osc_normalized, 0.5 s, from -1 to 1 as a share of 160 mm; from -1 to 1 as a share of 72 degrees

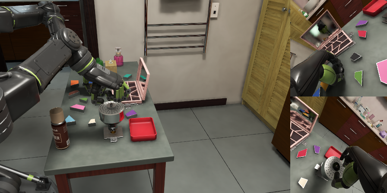R 500 17 110, 1 0 -100, 99 17 1, 24, tips 16 20 106, 17 75 107, 6 43 74, -10 40 66, -21 40 59. L 393 271 14, -1 -1 -100, -99 -17 1, 16, tips 14 -31 124, 23 -63 125, 7 -62 125, -10 -43 56, -22 -42 51. Base. Camera 614 -612 482, -2 88 -48, 100 2 1

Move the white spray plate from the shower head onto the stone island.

[0.000, 0.002, -0.077, 0.000, 0.000, 0.000, 0.49, 0.000, 0.000, 0.000, 0.000, 0.000, 0.000, 0.000, 0.000, 0.000, 0.000, 0.000, 0.000, 0.000, 0.000, 0.000, 0.000, 0.000, 0.000, 0.000, 0.000, 0.000, 0.98, 0.000, 0.000, 0.000, 0.000, 0.000, 0.000, 0.000, 0.000, 0.000, 0.000, 0.000, 0.000, 0.000, 0.000, 0.000, 0.000, 0.000, 0.000]
